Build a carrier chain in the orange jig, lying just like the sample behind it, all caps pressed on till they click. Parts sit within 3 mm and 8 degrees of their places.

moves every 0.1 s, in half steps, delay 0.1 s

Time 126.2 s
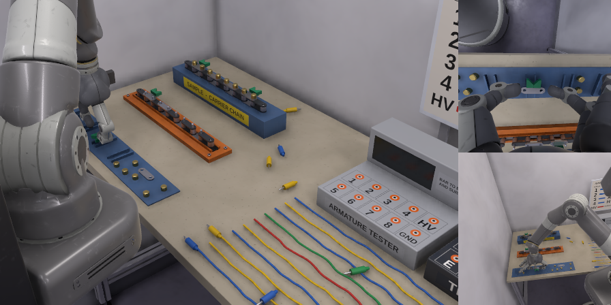C533 R410682547497600505442494582048t500463658i530625657m500535660r470624657e428539480

hold
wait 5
R500508500t500508500m500492500
R500516500t500511500m500488500
R500516500m500488500
R502512500t500511500m500489500
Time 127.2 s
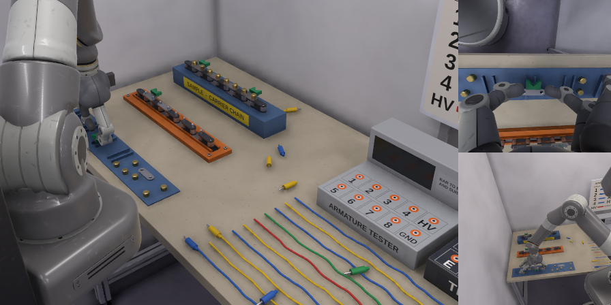C533 R409684548497600505442494581029t500472658i530625657m500525660r470624657e427540481

Rt500500499i500499501m500498499
R500502500t500499500i500501500m500497500
Rt500498499i500499501m500496498r500499501
Rt500501499i500494505m500494498r500495505
Ri500493506r500493506
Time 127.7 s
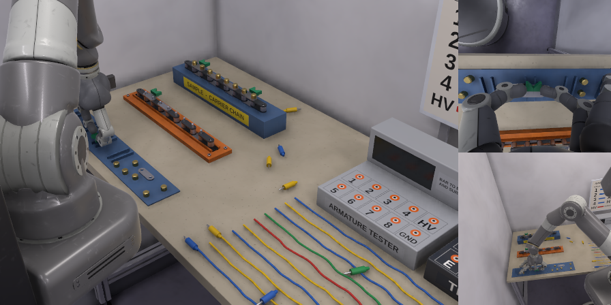C533 R410685548497600505442494581023t500473658i530624657m500520659r470624658e427541482

Rt500503499i500492506m500495499r500493506
Ri500493506
Ri500493505r500496503
Rm500495498r500498501
Rt500504499m500494498r500498501
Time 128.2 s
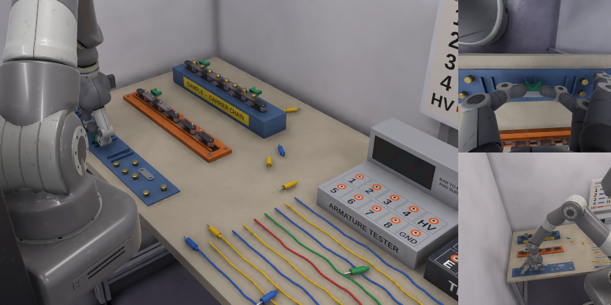C533 R410685548497600505442494581022t500473658i530611667m500519660r470614665e427541482

Rt500505498i500495503m500493497r500496503
Ri500494504m500492497r500493505
R502498500500502500500t500506498i500493504m500491496r500492505
R506482499500510500500i500493504m500490496
R515462501500520500500t500507497i500494503m500489495r500495503
R533454500500542500500i500493503r500493504
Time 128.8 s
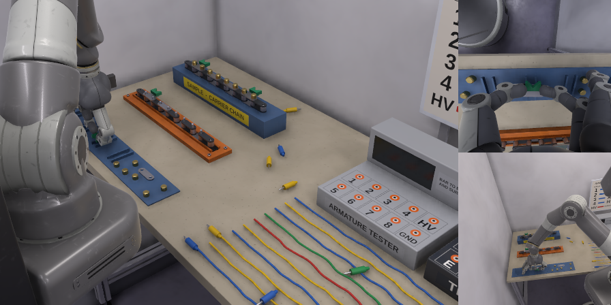C533 R411682548497600505447494584022t500474658i530603672m500519660r470606671e427538479

R548458503498564500500
R556468503498576500500i500496502r500495502
R558478502500578500500i500497502r500496501
R558484500500578500500r500496501
R558490500498576500500
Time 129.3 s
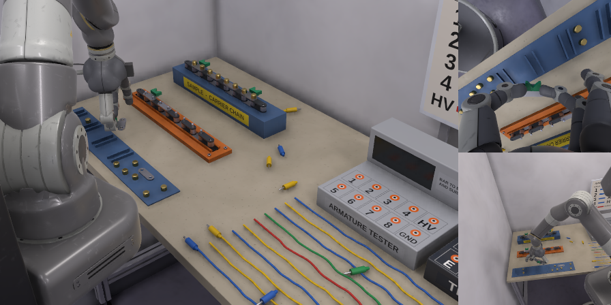C533 R424673548500600506508494600022t500474658i530596676m500519660r470597675e426534475

R556494503498576500500
R557496505500578498500
R559496504500578498500
R558498502500576500500
R558498502500576500500
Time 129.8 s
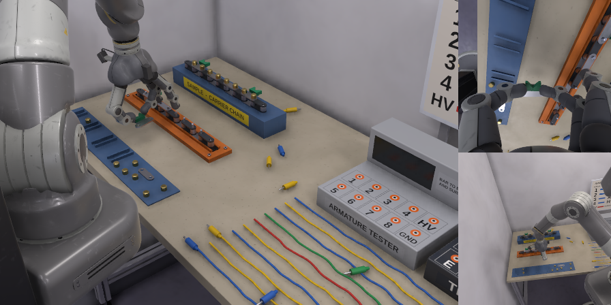C533 R440672549503600503574496567022t500474658i530595676m500519660r470595675e424535476

R558498502500576500500
R558500500500578500500
R558500502500578500500
R558500502500576500500
R558500502500576500500
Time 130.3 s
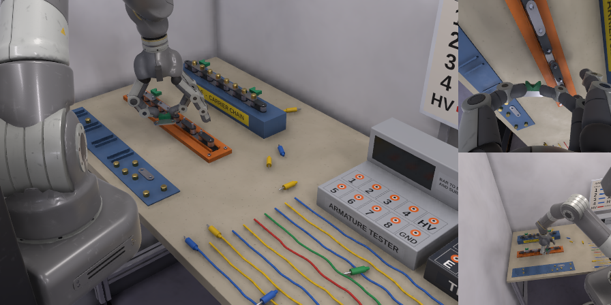C533 R456671549504600500600496499022t500474658i530595676m500519660r470595675e424539481

R560500502500576500500
R558502502500576500500
R554504503500572500500
R550508502502566500500
R537514501502548500500
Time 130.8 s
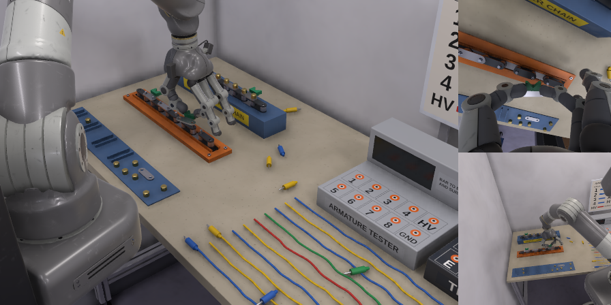C533 R472672550502600497575497433022t500474658i530595676m500519660r470595675e425546486

R523516501500528500500
R510512500500514500500
hold
hold
hold
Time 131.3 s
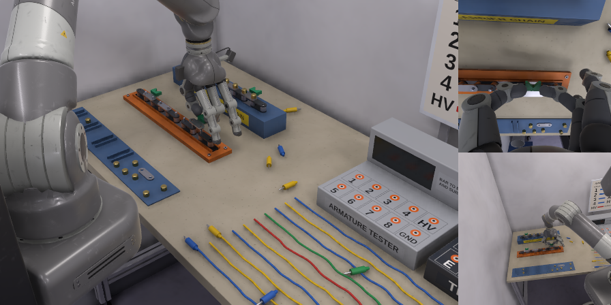C533 R477675550501600497560497420022t500474658i530595676m500519660r470595675e426549489

hold
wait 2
R500502500498500500500
R500508500
R500512500498500500500
R500512500
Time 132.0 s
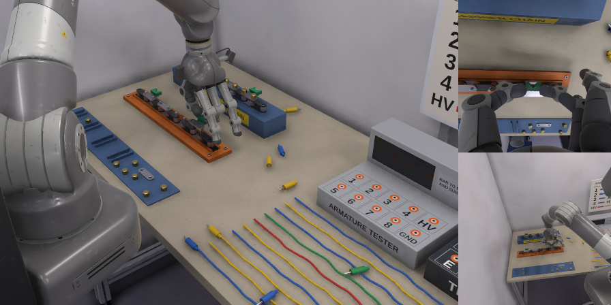C533 R476676550501600496560496420022t500474658i530595676m500519660r470595675e426550490

R500512500
R500512500
hold
R500502500
hold
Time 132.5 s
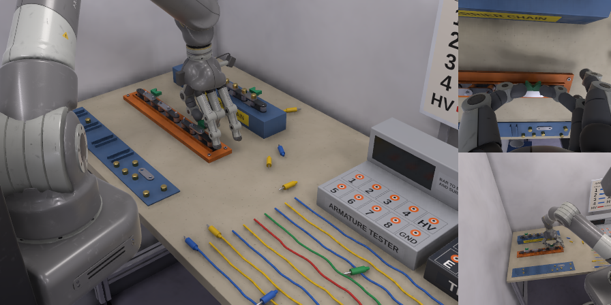C533 R476679550501600496560496420022t500474658i530595676m500519660r470595675e426551490

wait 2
Rt500503498m500494497
R500502500t500501500m500499500
Rt500498500m500502500
Rt500497500m500503500
Rt500495500m500505500
Rt500493500i500508496m500510500r500508496
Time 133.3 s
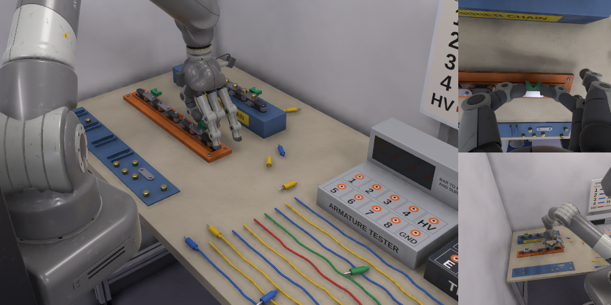C533 R476679550501600496560496420026t500472658i530595676m500521660r470595675e426551491

Rt500496500i500517491r500515492
Rt500499500i500519489r500522487
Ri500516489r500518488
R500498498t500499500i500515488m500495500r500515489
R491488490500492500500t500507500
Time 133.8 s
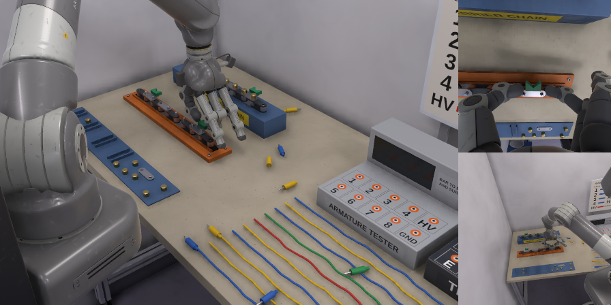C533 R476679550501600496560496420039t500468658i530616664m500530661r470618662e426551490

R477476475500482498500t500506500m500494499
R453476450500464498500m500496500
R432486424500446498500t500503500m500497500
R421494410500438498500t500502500
R418498407498436499500t500499499m500498499
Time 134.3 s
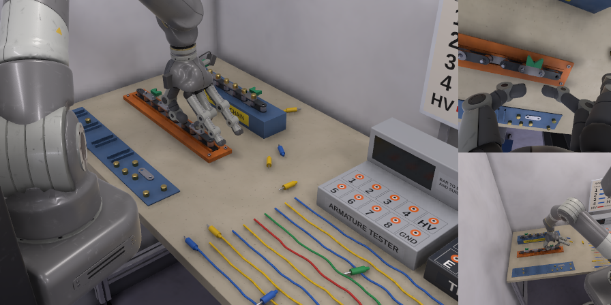C533 R465675537504600497583495444026t500474658i530624657m500522660r470625657e421536477

R416502407498434499500t500502498i500496503m500494497r500498502
R418508409500434498500t500500499i500501500m500499499r500499500
R426518415500440498500t500502501m500502501
R438528429498450499500r500502498
R460534454498468500500r500503497
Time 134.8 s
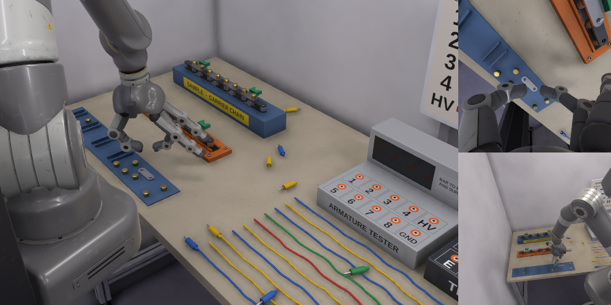C533 R443678513507600501600493501023t500475658i530625657m500521659r470620661e417525463

R480532478498486500500r500503497
R494520493r500505496
Rr500503497
R500498500500500502500
R502498500r500505496
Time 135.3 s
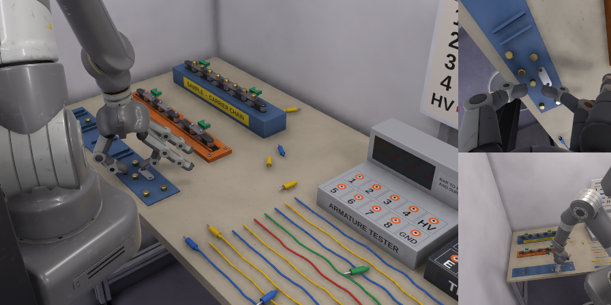C533 R439683508507600501599493512023t500476658i530625657m500522660r470620661e417527464

Rr500503497
hold
Rr500505496
R500500500r500505496
hold
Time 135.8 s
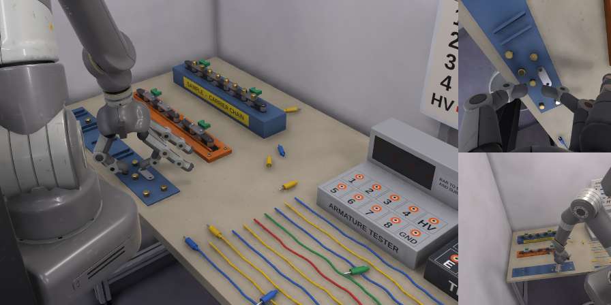C533 R439683508507600501599493512023t500476658i530625657m500522660r470621661e418527464

Rr500503497
hold
hold
hold
hold
R500506500t500505500m500495500
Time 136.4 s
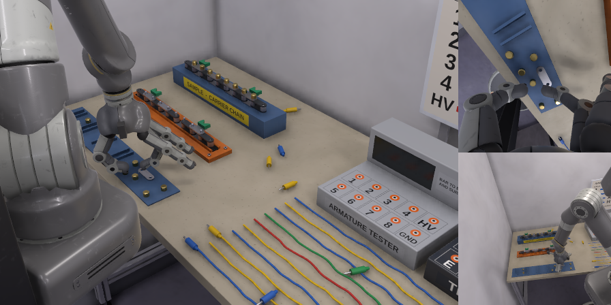C533 R439683508507600501599493512023t500476658i530625657m500522660r470625657e417527464

R500514500
R500516500t500505500m500495500
R500516500t500504500m500495500
R500512500t500503500m500495500
R500508500t500504500m500495500
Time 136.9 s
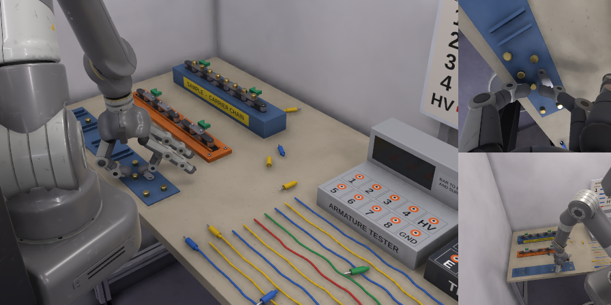C533 R439687508507600501599493512010t500482658i530625657m500515660r470625657e418529468

Rt500504499m500495500
Rt500504499m500495500
Rt500501498i500498502m500496497r500498501
Rt500504496i500493506m500492494r500493506
Rt500506495i500493506m500488492r500493506
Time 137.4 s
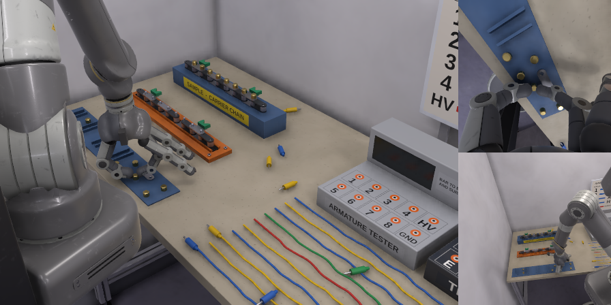C533 R439687508507600501599493512006t500483658i530623659m500512660r470622659e418529468

Ri500492506r500492506
Rt500508496i500492506r500492506
Ri500492506r500492506
Ri500492505r500492505
Ri500492505r500492505
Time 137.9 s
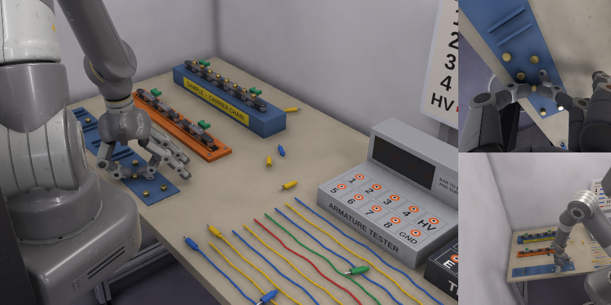C533 R439687508507600501599493512006t500483658i530610668m500512660r470610668e418529468

R500496500i500492505r500492505
R503478503i500492505r500492505
R508460508500502500500i500492504r500492504
R524446523500508500500
R543444541500514500500i500496502r500495502
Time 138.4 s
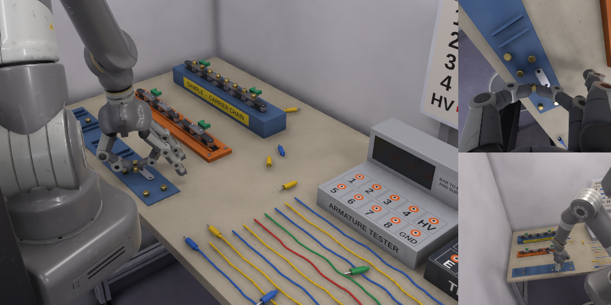C533 R441679511507600501599493509006t500483658i530598675m500512660r470598675e418526463

R563456563500518500500i500496501
R578472576500522498500
R588486584500526498500
R589496588500528500500
R586500584500526500500
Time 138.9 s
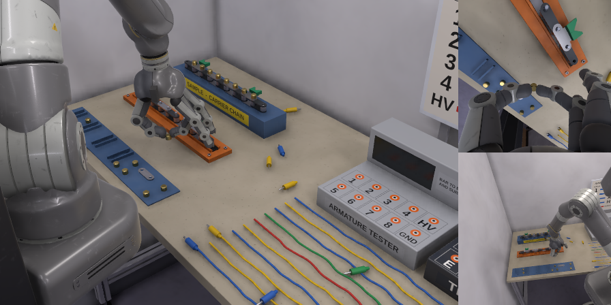C533 R462672531507600499599493487006t500483658i530594676m500512660r470596676e424532473

R578504574500522500500
R553510551502516500500
R532516529502510500500
R513510513
hold
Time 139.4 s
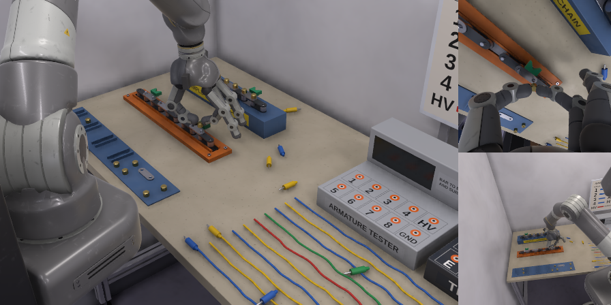C533 R476675544506600497596493474006t500483658i530594676m500512660r470596676e429542483

hold
R498500499502500500500
hold
hold
hold
R500504500t500512493i500503499m500481489r500502499
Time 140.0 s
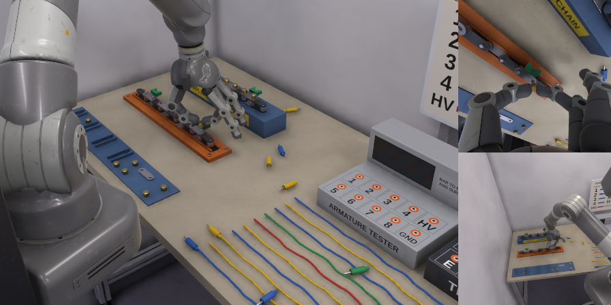C533 R475675544507600498596493474006t500483658i530594676m500512660r470596676e429541483

R499508502t500517489m500474482
R499510502i500502500m500473481r500501500
R500512502t500518489i500499501r500499501
R502514500m500473481r500498501
R500514500t500519488
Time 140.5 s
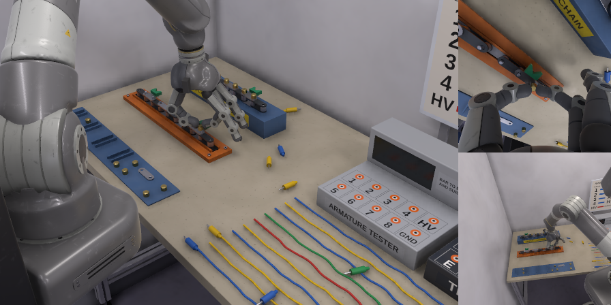C533 R475678544507600498596493474006t500483659i530596676m500512660r470596676e430543484

R500516500
R498518500
R498526500
R498530499
R498530499
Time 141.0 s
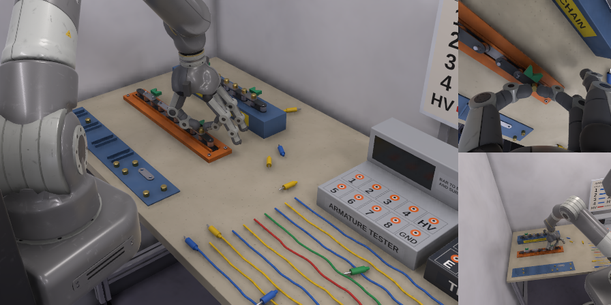C533 R475679544507600499596493474007t500484657i530595676m500514659r470595676e430544485

hold
hold
hold
R500512498t500514492i500499500m500474486
R500500498t500506497m500488495
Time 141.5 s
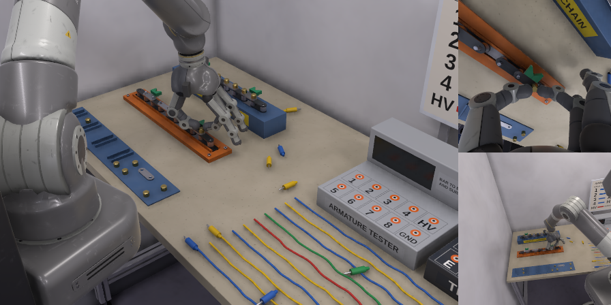C533 R475679544507600499596493474007t500484657i530595676m500514659r470595676e430544485

R500498500t500500499i500501500m500500499
Rt500498499i500501500m500502499
Rt500497499m500504499
Rt500495500m500505500
Rt500492501i500514492m500508501r500514492
Ri500520488r500520489
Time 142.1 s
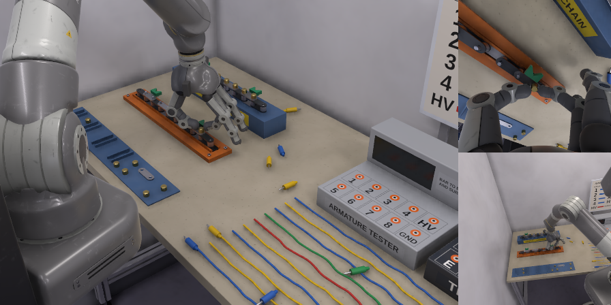C533 R475679544507600498596493474014t500480657i530596676m500518659r470595676e430544485

Ri500522486r500520488
Ri500515489r500515489
Ri500510492r500510492
R500496500r500507494
R500492500
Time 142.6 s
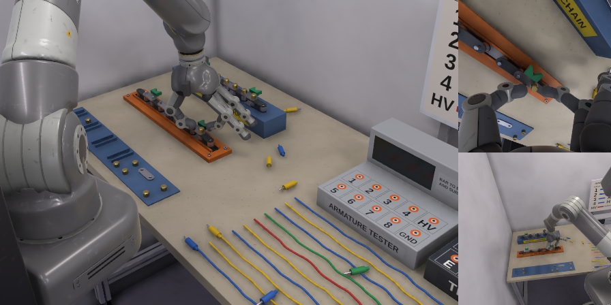C533 R475679544507600498596493474025t500475657i530622659m500523660r470622660e430543484

R500490500r500502498
R500492498i500501499
hold
R500498500
hold
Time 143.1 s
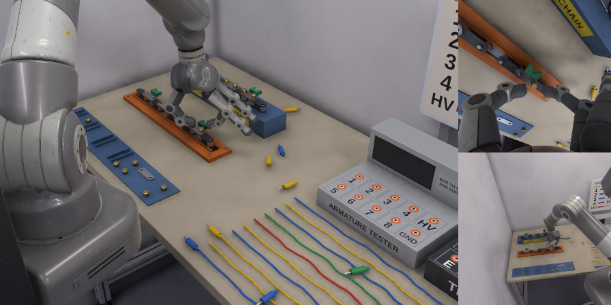C533 R475677544507600498596493474025t500474658i530624657m500523660r470624657e429543484

hold
hold
R488492486500488500500
R470486468500474500500
R445488441500454502500
R425496419499434504500
